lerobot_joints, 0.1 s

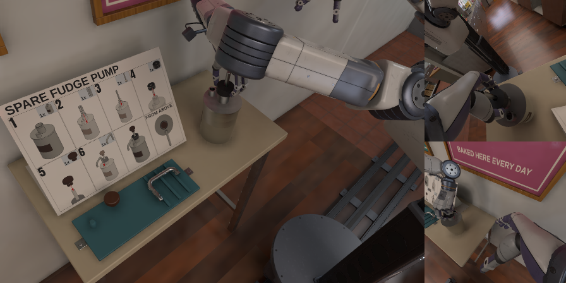R joints 83 9 -59 95 77 -79 54, 476 148 356, -33 32 -89, 80 60 -8, 96, tips 15 -12 123, 21 106 124, 4 106 125, -13 107 122, -28 104 102. L joints -45 111 29 92 132 -98 -135, 384 445 197, 0 0 -100, 81 58 0, 42, tips 15 -16 124, 24 -74 125, 6 -73 125, -10 -42 56, -22 -42 51. Torso joints 707. Base. Camera -247 801 796, 57 -31 -76, -34 -93 13
{"right_j1.pos": 82.5, "right_j2.pos": 9.0, "right_j3.pos": -59.4, "right_j4.pos": 94.6, "right_j5.pos": 76.7, "right_j6.pos": -79.5, "right_j7.pos": 54.3, "right_grip.pos": 100, "right_thumb_x.pos": 15.0, "right_thumb_y.pos": -12.0, "right_thumb_z.pos": 123.1, "right_index_x.pos": 21.1, "right_index_y.pos": 105.7, "right_index_z.pos": 124.2, "right_middle_x.pos": 4.0, "right_middle_y.pos": 106.3, "right_middle_z.pos": 125.3, "right_ring_x.pos": -12.5, "right_ring_y.pos": 106.7, "right_ring_z.pos": 121.6, "right_little_x.pos": -28.1, "right_little_y.pos": 104.4, "right_little_z.pos": 102.2, "left_j1.pos": -45.1, "left_j2.pos": 110.9, "left_j3.pos": 28.6, "left_j4.pos": 91.6, "left_j5.pos": 131.6, "left_j6.pos": -97.7, "left_j7.pos": -134.8, "left_grip.pos": 44, "left_thumb_x.pos": 15.1, "left_thumb_y.pos": -16.1, "left_thumb_z.pos": 124.3, "left_index_x.pos": 23.6, "left_index_y.pos": -73.5, "left_index_z.pos": 125.0, "left_middle_x.pos": 6.0, "left_middle_y.pos": -73.2, "left_middle_z.pos": 125.0, "left_ring_x.pos": -10.4, "left_ring_y.pos": -42.2, "left_ring_z.pos": 56.2, "left_little_x.pos": -21.9, "left_little_y.pos": -41.6, "left_little_z.pos": 51.1, "t1.pos": 706.6, "forward.pos": 0.0, "left.pos": 0.0, "turn_left.pos": 0.0}

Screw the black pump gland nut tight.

{"right_j1.pos": 82.6, "right_j2.pos": 8.9, "right_j3.pos": -59.4, "right_j4.pos": 94.5, "right_j5.pos": 76.7, "right_j6.pos": -79.5, "right_j7.pos": 54.3, "right_grip.pos": 100, "right_thumb_x.pos": 14.9, "right_thumb_y.pos": -12.0, "right_thumb_z.pos": 123.1, "right_index_x.pos": 21.1, "right_index_y.pos": 105.6, "right_index_z.pos": 124.2, "right_middle_x.pos": 3.9, "right_middle_y.pos": 106.3, "right_middle_z.pos": 125.3, "right_ring_x.pos": -12.6, "right_ring_y.pos": 106.7, "right_ring_z.pos": 121.6, "right_little_x.pos": -28.1, "right_little_y.pos": 104.3, "right_little_z.pos": 102.2, "left_j1.pos": -47.7, "left_j2.pos": 115.3, "left_j3.pos": 29.8, "left_j4.pos": 93.8, "left_j5.pos": 125.3, "left_j6.pos": -101.5, "left_j7.pos": -150.2, "left_grip.pos": 29, "left_thumb_x.pos": 15.2, "left_thumb_y.pos": -25.6, "left_thumb_z.pos": 123.4, "left_index_x.pos": 23.6, "left_index_y.pos": -69.0, "left_index_z.pos": 124.5, "left_middle_x.pos": 6.0, "left_middle_y.pos": -69.2, "left_middle_z.pos": 124.0, "left_ring_x.pos": -10.1, "left_ring_y.pos": -42.1, "left_ring_z.pos": 56.2, "left_little_x.pos": -21.2, "left_little_y.pos": -40.8, "left_little_z.pos": 51.9, "t1.pos": 706.4, "forward.pos": 0.1, "left.pos": 0.0, "turn_left.pos": 0.0}
